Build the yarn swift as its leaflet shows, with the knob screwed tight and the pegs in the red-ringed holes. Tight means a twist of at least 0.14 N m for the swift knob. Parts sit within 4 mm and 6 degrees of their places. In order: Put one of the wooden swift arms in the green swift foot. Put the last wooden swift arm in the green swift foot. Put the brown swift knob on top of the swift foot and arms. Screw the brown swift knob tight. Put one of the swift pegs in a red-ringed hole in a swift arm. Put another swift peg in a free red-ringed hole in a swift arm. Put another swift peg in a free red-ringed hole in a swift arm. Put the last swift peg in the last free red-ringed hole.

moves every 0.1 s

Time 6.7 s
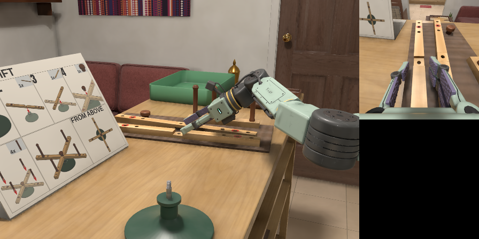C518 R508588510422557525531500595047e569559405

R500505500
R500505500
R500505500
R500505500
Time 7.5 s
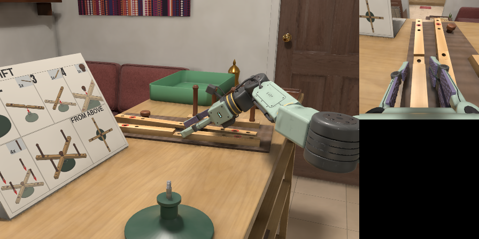C518 R508590509421556526531499595048e570560404

hold
hold
hold
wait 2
R500499500500500500460
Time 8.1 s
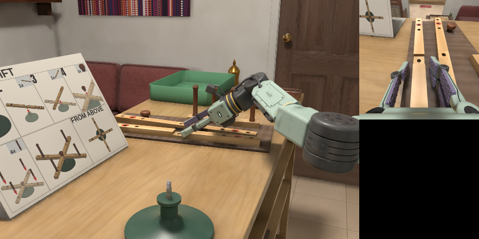C518 R508590510422557525531500595047e569560405

R500499500500500500460
R500500500500500500460
R500500500500500500460
hold
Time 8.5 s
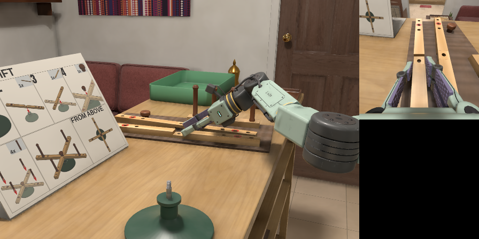C518 R508590509422557525531500595030e569560405

hold
hold
hold
hold
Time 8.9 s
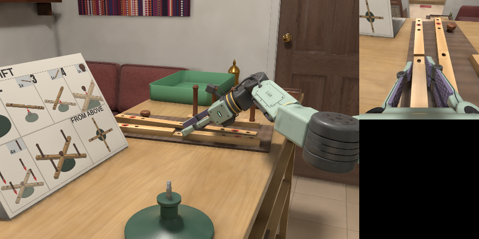C518 R508590510422557525531500595029e569560405

hold
R502488498
R504477494500501500500
R509472482500504500500
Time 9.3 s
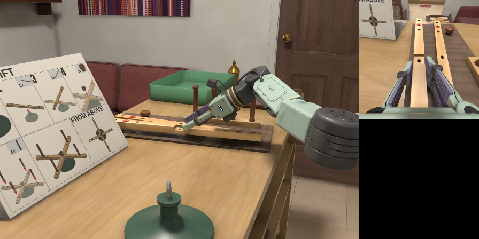C518 R509584508422557526532500595029e570558404

R515474470500506501500
R519477461500508501500
R521478457500508501500
R519480454500508500500e544498452
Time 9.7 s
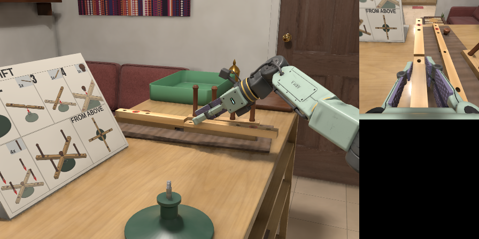C518 R517575492425557535542500591029e582556386

R514483453500507500500
R509485449500505500500
R505488449501504500500
R500490447
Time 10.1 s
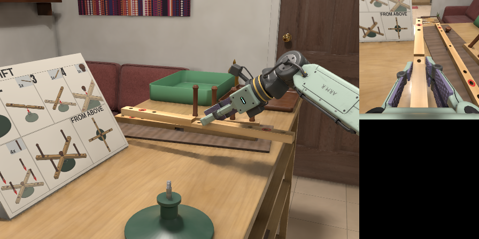C518 R520570471429557541550499587029e601558370

R496492447500502500500
R494494446
R494494447500501501500
R494494446
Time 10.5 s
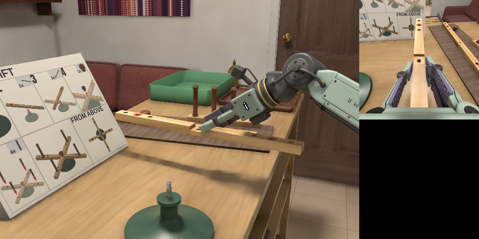C518 R518567449430557543552500586029e616564362

R494494446500501500500
R494493447500501500500
R494494448500501500500e516516496
R494494446e511524498
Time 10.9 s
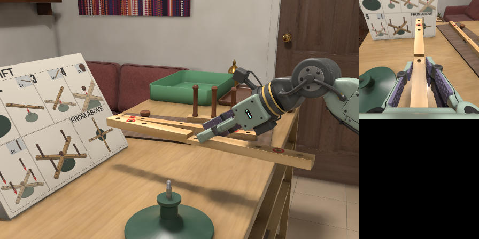C518 R515564427431557544554499584029e626570358

R495494448500501500500e504528501
R495494449e501523502
R494494452500501500500e500517502
R495496460
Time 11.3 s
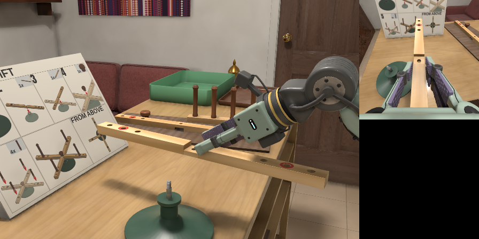C518 R513562407432557546555499583029e626579359

R497497471
R498498485500500501500
R499498495500500501500
hold
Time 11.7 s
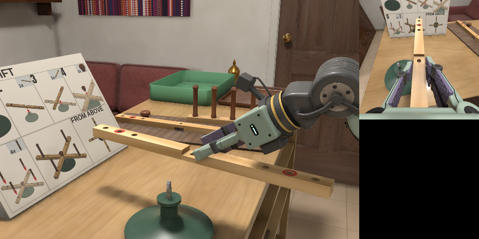C518 R512562401431556546555499583029e626580359

hold
R493500491
R485500481
R477500473
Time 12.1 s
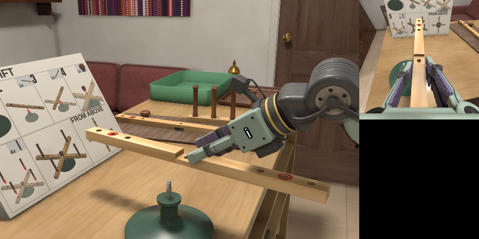C518 R508562396432557546556499583029e624579360

R476501473
R481505478
R488510486
R495510494
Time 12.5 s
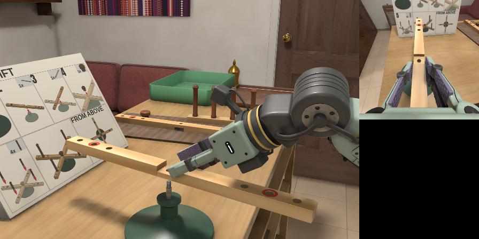C518 R501564388432556546555499583029e619578361

R499507499
R500506500
R500506500
R500507500
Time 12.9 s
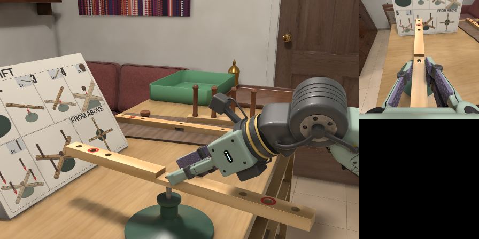C518 R501567388431556546555499583029e620580361

R501506500
hold
hold
hold
R500501500
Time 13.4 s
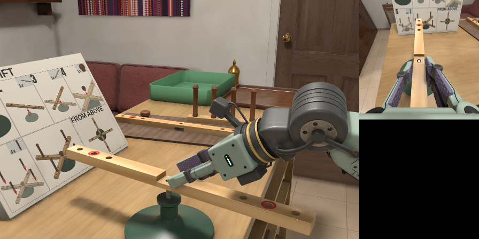C518 R501569388431556546555499583029e620581361

R501503500
R502505500
R501505499
R501505499
